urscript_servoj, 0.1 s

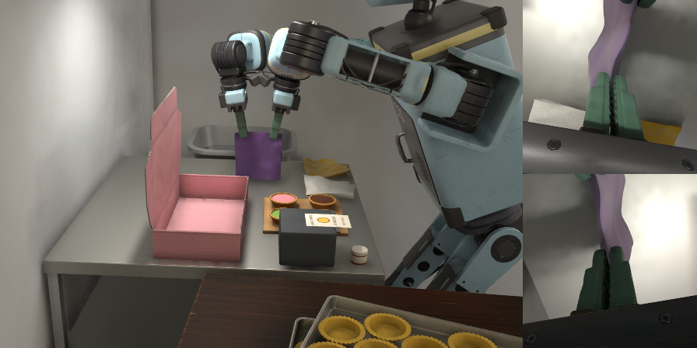R joints 116 17 -89 78 101 -97 -117, 515 -63 135, -19 0 -98, 2 100 0, 3. L joints 130 4 -102 100 93 -77 94, 433 -58 136, 19 0 -98, -2 -100 0, 4. Torso joints 432. Base. Camera 460 1450 580, 0 -94 -35, -100 -1 3
servoj([2.0197, 0.2914, -1.5514, 1.3681, 1.7669, -1.6970, -2.0334]) # right
rq_move(247) # right
servoj([2.2730, 0.0635, -1.7881, 1.7432, 1.6267, -1.3456, 1.6457]) # left
rq_move(246) # left
set_torso([0.432])
set_base([0.000, 0.000, 0.0000])

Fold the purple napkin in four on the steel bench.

servoj([2.0155, 0.2022, -1.5394, 1.3033, 1.7601, -1.6990, -2.0081]) # right
rq_move(243) # right
servoj([2.2796, 0.1650, -1.7922, 1.8463, 1.6120, -1.3471, 1.6480]) # left
rq_move(244) # left
set_base([0.000, 0.000, -0.0001])
